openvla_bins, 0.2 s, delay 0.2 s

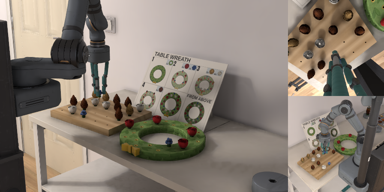R -194 -19 1782, 0 95 31, 77 20 -60, 26. Camera 649, 1 -95 -30

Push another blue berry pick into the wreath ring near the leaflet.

163 131 115 128 128 128 41
